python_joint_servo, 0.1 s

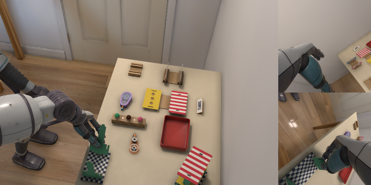R joints 125 71 -116 122 69 -44 -58, 645 -317 866, 59 -30 -74, -13 88 -46, 0, tips 22 48 153, 30 68 155, 5 68 155. L joints 101 53 -32 109 64 -108 37, 706 332 1264, 0 0 -100, -100 0 0, 119, tips 22 14 152, 30 -130 154, 6 -130 154. Torso joints 429. Base. Camera 940 -886 1885, -15 64 -76, 97 25 2
right.servo_j([2.173, 1.239, -2.029, 2.135, 1.210, -0.770, -1.004])
right.gripper.move(0.000)
right.move_thumb(0.022, 0.048, 0.153)
right.move_index(0.030, 0.068, 0.155)
right.move_middle(0.005, 0.068, 0.155)
left.servo_j([1.768, 0.919, -0.566, 1.904, 1.125, -1.884, 0.639])
left.gripper.move(0.119)
left.move_thumb(0.022, 0.014, 0.152)
left.move_index(0.030, -0.130, 0.154)
left.move_middle(0.006, -0.130, 0.154)
torso.move(0.429)
base.move(0.000, 0.000, 0.000)

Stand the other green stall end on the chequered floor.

right.servo_j([2.164, 1.242, -2.033, 2.104, 1.310, -0.736, -1.122])
right.move_thumb(0.022, 0.054, 0.152)
right.move_index(0.030, 0.065, 0.153)
right.move_middle(0.005, 0.065, 0.154)
